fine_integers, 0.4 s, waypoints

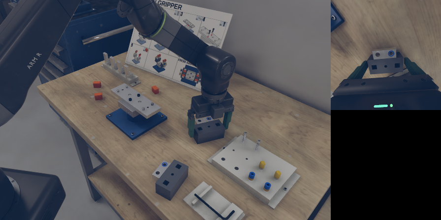R 442 -468 832, 0 0 -100, 46 -89 0, 106. Base. Camera -166 -437 1386, 77 13 -63, 16 -99 -1
44211,-46754,83212,-30513,-7394,-5,10561,0,0,0

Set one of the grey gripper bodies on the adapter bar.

44217,-46747,83204,-30491,-7390,17,7987,1,-2,0
